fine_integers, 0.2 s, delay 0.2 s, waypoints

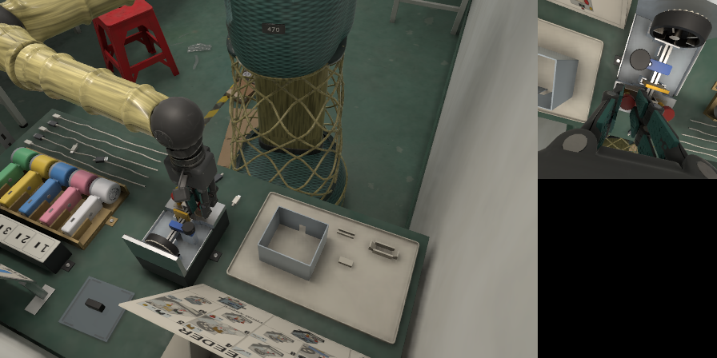R 708 -79 129, 0 0 -100, -23 -97 0, 21. Base. Camera 1140 167 815, -59 -13 -79, -17 98 -4
70848,-7862,12910,-31201,3629,-78,2132,0,0,0

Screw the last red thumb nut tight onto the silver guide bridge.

70815,-7885,13064,-29594,10556,-66,1141,-20,2,11
